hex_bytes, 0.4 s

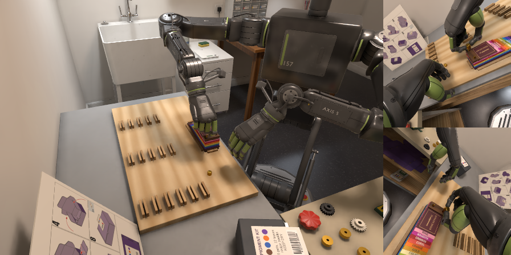R 53 522 682, 0 100 0, 36 0 -93, 3, tips 17 33 106, 20 58 108, 6 45 63, -10 43 56, -22 42 51. L 162 529 615, -6 99 13, 91 0 40, 35, tips 15 -22 125, 21 -71 125, 4 -72 126, -12 -73 122, -27 -75 109. Base. Camera 618, 0 59 81, 100 0 0

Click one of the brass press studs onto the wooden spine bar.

7F17F8837800800800FFF800800800800800800800800800800800800800800800800800800800800800A24800800800800800800800800800800800800800800800800800800
